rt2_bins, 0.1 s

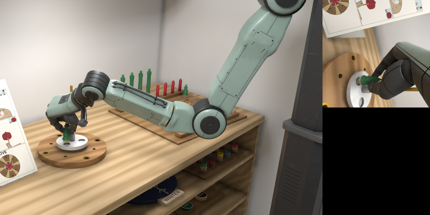R 574 354 98, 33 -39 -86, 83 56 6, 2, tips 20 39 148, 22 68 150, 8 54 76, -13 52 68. Base. Camera -594 1102 726, 66 -66 -36, -69 -72 7

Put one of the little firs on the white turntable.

0 128 128 128 128 128 128 255 128 126 129 128 129 129 128 128 128 128 127 129 128 128 128
